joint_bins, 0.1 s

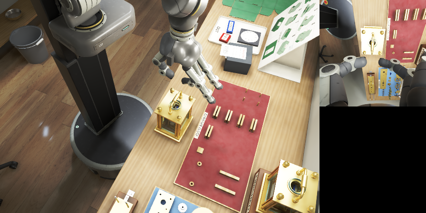R joints -4 10 -4 118 -16 61 -28, 501 1 287, 0 -1 -100, 98 20 0, 26, tips 0 -26 158, 30 122 159, 0 24 160, -30 124 157. Torso joints 871. Base. Camera 799 -410 885, -38 41 -83, 75 66 -1

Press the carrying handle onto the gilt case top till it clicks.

128 127 128 127 127 130 128 44 128 128 128 128 128 128 128 128 128 128 128 128 128 128 128 128
